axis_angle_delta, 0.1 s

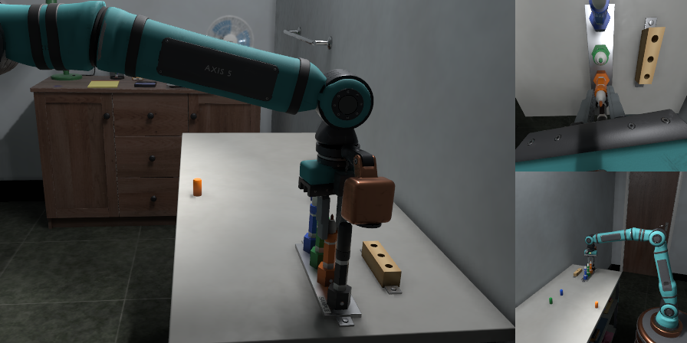R 754 -177 107, 0 0 -100, 100 2 0, 22. Camera 379 -904 478, 30 90 -32, 95 -30 3

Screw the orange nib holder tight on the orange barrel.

position: 0.1 0.0 0.0; rotation: 0.00 0.00 -1.00 34.3; gripper: 1.6
